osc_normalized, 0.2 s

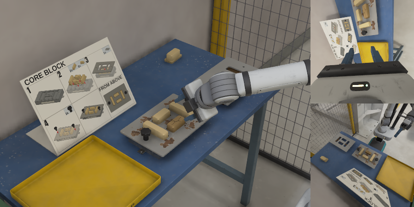R 516 192 301, 67 -18 -72, -70 16 -69, 52. Base. Camera -79 1100 1124, 49 -64 -59, -79 -61 -1

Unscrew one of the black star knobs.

[0.131, -0.042, -0.096, 0.377, 0.004, -0.552, 0.05, 0.000, 0.000, 0.000]
